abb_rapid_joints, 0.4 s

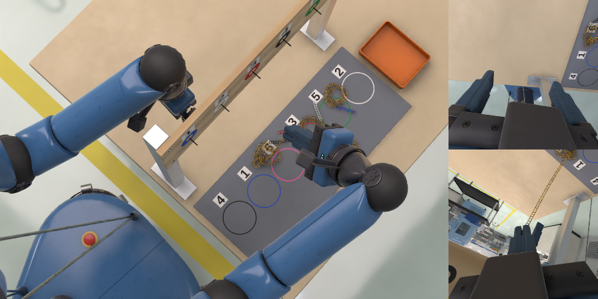R joints 5 23 87 52 -110 56, 556 -91 278, -5 75 -66, -68 -51 -53, 1. L joints -15 6 108 0 -114 15, 446 119 181, 0 0 -100, 0 -100 0, 94. Torso joints 801. Camera 290 -190 1480, 13 13 -98, 74 -67 0
T_ROB_R: MoveAbsJ [4.9,23.5,87.4,51.9,-109.9,55.7], vmax, fine, tool0;
T_ROB_R: g_MoveTo 1.4;
T_ROB_L: MoveAbsJ [-14.8,5.8,108.5,0.0,-114.3,14.8], vmax, fine, tool0;
T_ROB_L: g_MoveTo 94.0;
Set_torso [801.3];

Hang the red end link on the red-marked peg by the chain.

T_ROB_R: MoveAbsJ [7.4,23.1,91.1,61.0,-109.4,67.2], vmax, fine, tool0;
T_ROB_R: g_MoveTo 2.8;
